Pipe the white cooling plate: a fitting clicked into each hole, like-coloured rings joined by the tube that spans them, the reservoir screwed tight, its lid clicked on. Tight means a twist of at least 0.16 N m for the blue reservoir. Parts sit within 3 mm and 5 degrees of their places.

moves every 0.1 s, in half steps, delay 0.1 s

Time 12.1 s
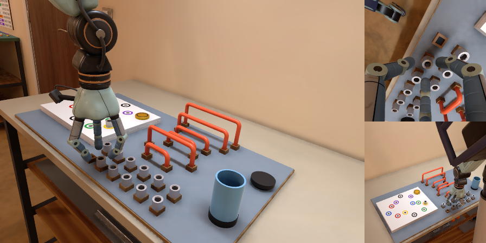C524 R458578372500600500566500575032t500476647i521512647m479512647e419442345

R500526500t500503499i497498499m504498498
R500512500t500505498i493496497m508496496
R500504500t500508496i489494494m511494494
Rt500510497i488493495m512493495
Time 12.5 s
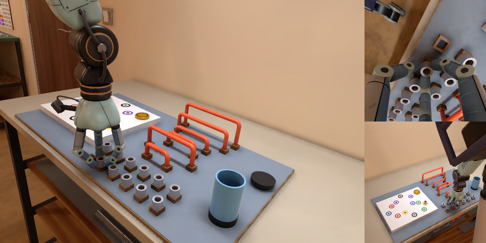C524 R459581372500600500566500575016t500484645i515508645m486507645e421444347

Rt500507497
hold
R500498500
R499484499
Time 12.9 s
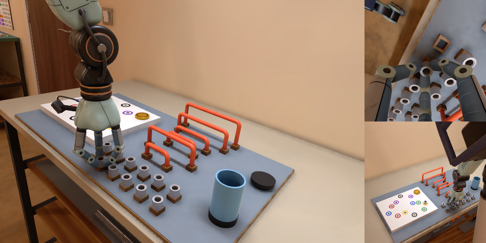C524 R459581372500600500566500575015t500485645i515508646m487507646e421444347

R496466504
R488448524
R478440548
R467452571m511496494
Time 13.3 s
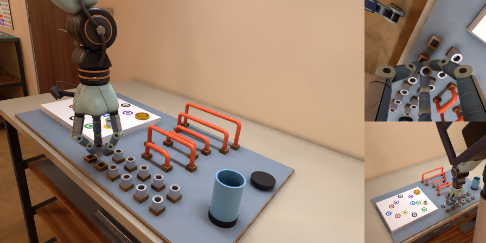C524 R456571378501600500566500575015t500485645i515508646m487506646e413440343

R462468588
R459484594
R458492596
R458500596
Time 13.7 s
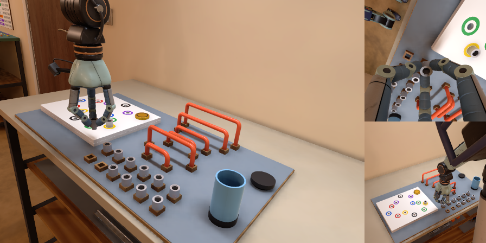C524 R447566398501600499566500575015t500485645i515508646m487507645e411441348

R461510593
R466522578i488495494m510497495
R473530560
R485528533
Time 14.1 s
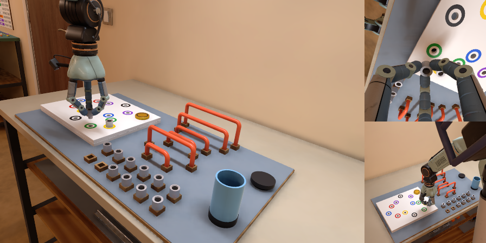C524 R439570415501600499566500575015t500485645i515508646m487507645e413446359

R496524513
R500514503
R500504500501500501500
hold
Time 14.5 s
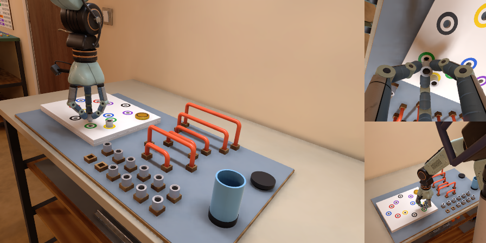C524 R439573416500600500566500575015t500485645i515508646m487507645e414447362

hold
R500510500
R501520501
R501524501
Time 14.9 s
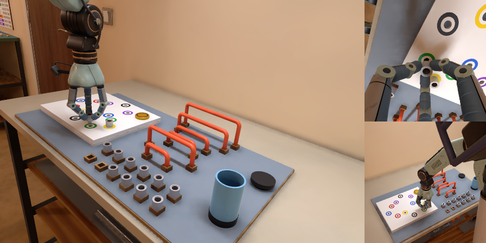C524 R439575416500600500566500575015t500485645i515508646m487507645e415448363

R500522503
R500514500
hold
Rt500505498m511497495
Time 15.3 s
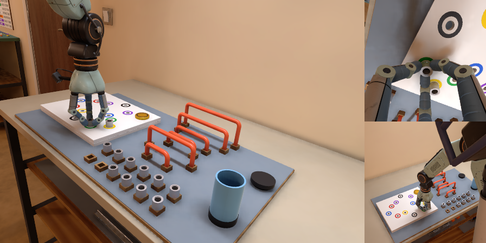C524 R439579417500600500566500575015t500485645i515508646m487507645e416450365

hold
Rt500508496i485493491m515495492
R500504500t500517491i475487483m525489484
R500508500t500524485i467482473m532484474
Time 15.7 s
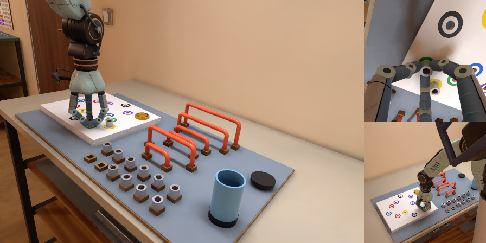C524 R439579417500600500566500575014t500486645i514508645m487507645e416450365

R500514500m533484473
R499520501i467482473m532485474
R499524501i467483474m532486475
R500526500t500523485i468482475m530484476
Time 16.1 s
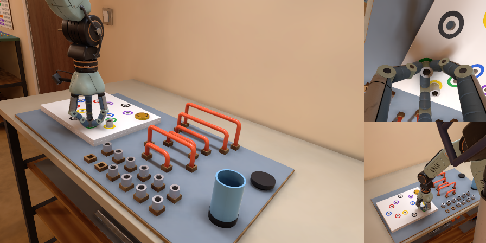C524 R439580417500600500566500575012t500487644i514508644m488506644e416450366

hold
R499524501
hold
hold
R497510500t500518490i475486484m523488485
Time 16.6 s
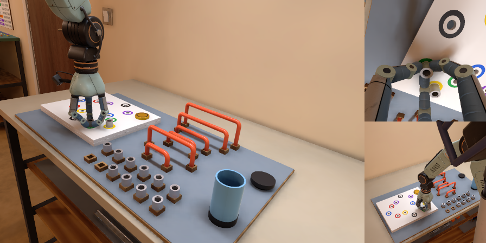C524 R439580417500600501566499575012t500487644i515507644m489505643e416451366

R497496500t500506497i490495496m509495496
R497482500t500499500i501500500m499500500
R500466497t500497500i502501500m498501500
R512448476t500495500i504502499m497502499
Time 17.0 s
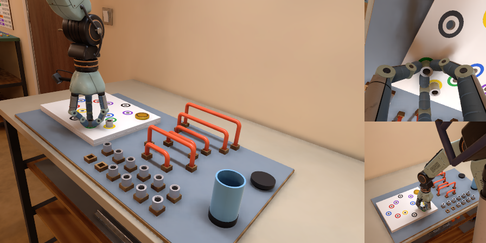C524 R439578416500600500566500575016t500485645i517509646m486506645e415449363

R526442450t500488501i508505500m491507501
R537458430t500489502m490507502
R545474416t500492502i506504502m492506502
R549484411t500496501m495504501
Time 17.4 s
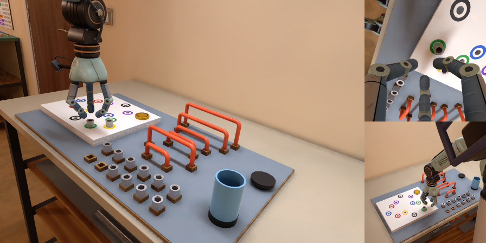C524 R445567405500600501566500575035t500474646i523512645m479511645e413442351

R549492409
R551498407i500501500
R549504409t500499500
R549512409
